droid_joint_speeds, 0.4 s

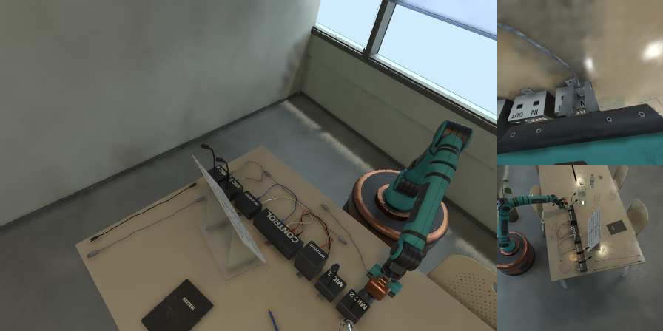R joints -26 22 93 -14 37 27, 877 356 789, 49 7 -87, -15 99 0, 15. Base. Camera 1573 468 1929, -42 -57 -71, -84 53 7

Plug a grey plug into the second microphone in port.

[0.01, 0.04, -0.06, 0.02, 0.02, -0.02, 1.00, 0.000, 0.000, 0.000]
